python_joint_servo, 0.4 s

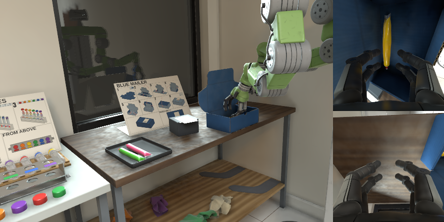R joints 23 -17 78 46 46 -122 -69, 506 -362 136, 16 0 -99, 1 100 0, 31, tips 19 -24 147, 18 23 146, -18 24 147, -18 -23 147. L joints -44 -19 61 58 9 -95 72, 481 -78 78, 48 -1 -88, -88 1 -48, 37, tips 18 27 146, 18 -26 147, -18 -26 147, -18 26 147. Torso joints 714. Base. Camera -330 1006 426, 76 -60 -24, -63 -78 -7
right.servo_j([0.401, -0.295, 1.359, 0.808, 0.798, -2.133, -1.210])
right.gripper.move(0.031)
right.move_thumb(0.019, -0.024, 0.147)
right.move_index(0.018, 0.023, 0.146)
right.move_middle(-0.018, 0.024, 0.147)
right.move_ring(-0.018, -0.023, 0.147)
left.servo_j([-0.772, -0.332, 1.063, 1.018, 0.158, -1.654, 1.258])
left.gripper.move(0.037)
left.move_thumb(0.018, 0.027, 0.146)
left.move_index(0.018, -0.026, 0.147)
left.move_middle(-0.018, -0.026, 0.147)
left.move_ring(-0.018, 0.026, 0.147)
torso.move(0.714)
base.move(0.000, 0.000, 0.000)

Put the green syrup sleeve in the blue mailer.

right.servo_j([0.400, -0.296, 1.353, 0.811, 0.792, -2.124, -1.215])
right.gripper.move(0.032)
right.move_index(0.018, 0.024, 0.147)
right.move_ring(-0.018, -0.024, 0.147)
left.servo_j([-0.493, -0.265, 1.339, 0.793, 0.769, -2.258, 1.317])
left.gripper.move(0.035)
left.move_thumb(0.018, 0.025, 0.146)
left.move_middle(-0.018, -0.026, 0.146)
left.move_ring(-0.018, 0.027, 0.147)
torso.move(0.717)
